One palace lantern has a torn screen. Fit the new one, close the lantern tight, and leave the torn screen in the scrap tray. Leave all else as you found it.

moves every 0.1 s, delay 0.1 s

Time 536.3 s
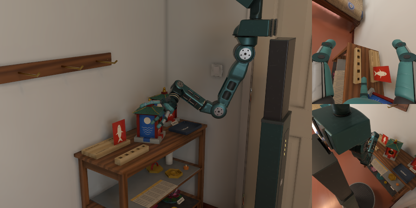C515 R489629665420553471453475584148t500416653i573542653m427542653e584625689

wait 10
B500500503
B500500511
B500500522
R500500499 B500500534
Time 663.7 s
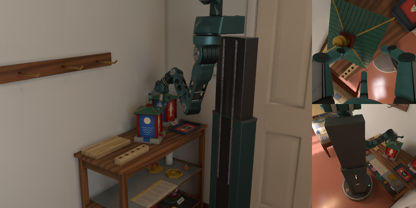C515 R498632744478597511587524457092t500448652i548528652m452528652e544617678

R490499510t500495500
R494500514t500494500
R499500517
R506500517t500496500
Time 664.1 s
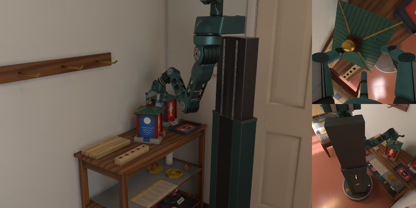C515 R494632747478597510588524458094t500445652i548528652m452528652e542615681

R511500513
R515499507t500502501
R516499500t500504501
R514500494t500507501
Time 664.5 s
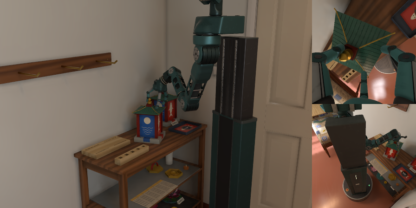C515 R498632752478597511587524458099t500438652i548528652m452528652e543614684

R511501488t500509500
R507501483t500512500
R502501480t500513500
R494501480t500509500
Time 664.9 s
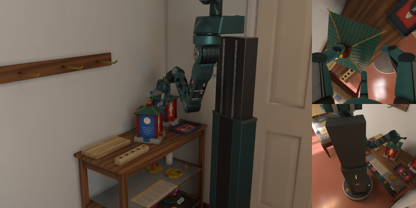C515 R503632751478597512586525456097t500441652i548528652m452528652e545616682

R487502482
R485501492t500498500
R486501500t500495500
R489500506t500495500
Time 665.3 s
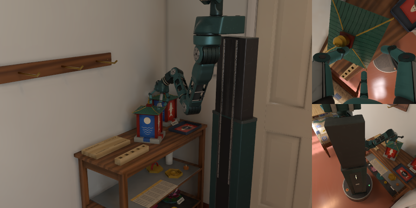C515 R498632744478597511587525457091t500449652i548528652m452528652e544617678

R491499510t500496500
R495499513t500495500
R499499516
R506500516
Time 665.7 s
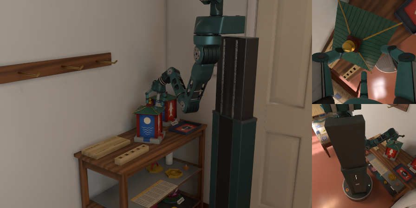C515 R494632747478597510588524458095t500444652i548528652m452528652e542615681

R512500514
R515500507t500502500
R516500500t500504500
R514500493t500506500
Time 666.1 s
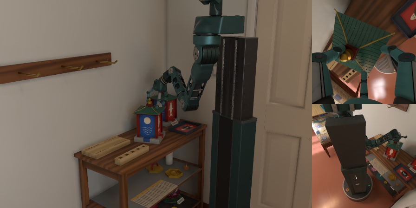C515 R498632753478597511587524458098t500439652i548528652m452528652e543614684

R511501488t500508500
R507501483t500510500
R501500480t500510500
R494500479
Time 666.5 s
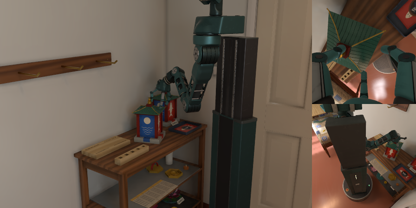C515 R503632751478597512586525456096t500443652i548528652m452528652e545616682

R487501483
R486501493t500499500
R486500500t500498500
R489500506t500496500
